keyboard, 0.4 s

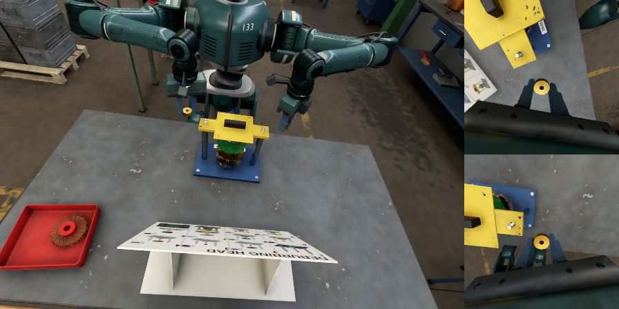R -87 484 554, 0 100 1, -96 0 -29, 28. L 231 488 532, 1 100 -1, 62 0 78, 29. Base. Camera 713, 9 78 62, 99 -12 0

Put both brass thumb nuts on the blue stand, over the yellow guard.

R> d51 r42 s20 q5 x12 L> a57 r45 s9 q31 x12
